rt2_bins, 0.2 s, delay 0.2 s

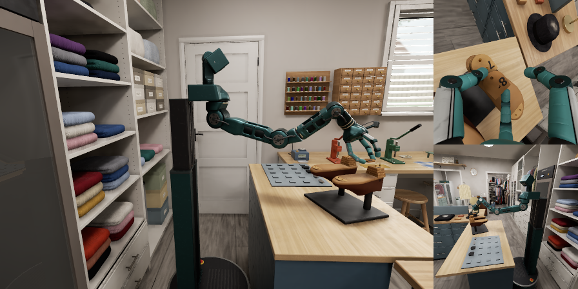R 722 -271 1172, 30 -52 -80, -74 -66 15, 59, tips 0 -45 153, 40 23 152, -19 11 154. Base. Camera 161 -1211 1433, -7 98 -21, 100 7 -2

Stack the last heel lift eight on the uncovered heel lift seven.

0 128 128 128 128 128 128 180 128 128 128 128 128 128 128 128 128 128 128 128
